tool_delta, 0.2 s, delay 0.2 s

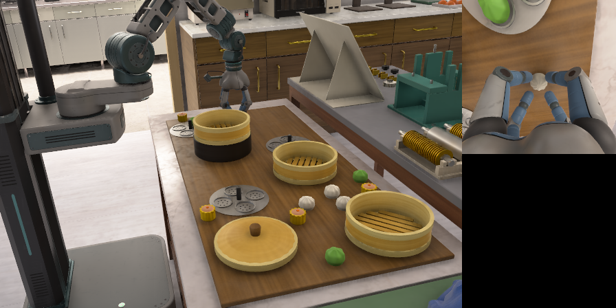R -11 544 1563, 0 100 0, 67 0 74, 41, tips 0 -30 157, 29 0 157, 0 30 158, -29 0 157. Base. Camera 1306, -2 42 91, 100 5 0

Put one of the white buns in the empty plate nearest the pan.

R499500520500500500504t500498500i503500500m500503500r497500500 B500500500
